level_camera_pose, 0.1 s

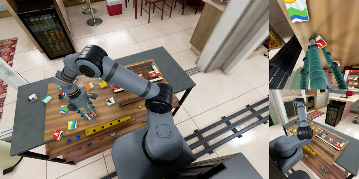R -268 732 308, 18 97 -18, -70 26 66, 59. Base. Camera 766, 0 82 57, 100 0 0
R433683327518597482430526566059 B500500500

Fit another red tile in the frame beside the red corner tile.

R433682327518597482430526566051
